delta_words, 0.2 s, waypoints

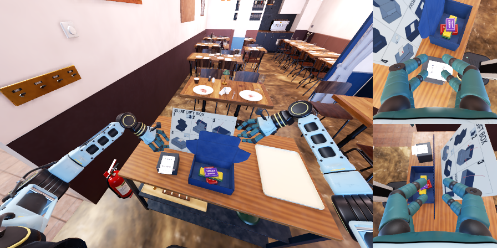R 262 420 405, -68 71 19, 26 0 97, 30, tips 19 -23 131, 19 23 131, -19 23 131, -19 -23 131. L -114 504 412, 62 78 7, 9 2 -100, 26, tips 19 21 131, 19 -21 131, -19 -21 131, -19 21 131. Base. Camera 741, 0 66 75, 100 0 0

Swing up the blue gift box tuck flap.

R right 0 open 1t500500500i500500500m500500500r500501500 L left 1 near 2 tipnear 1 close 1t500499500i500500500m500500500r500500500 B500500500
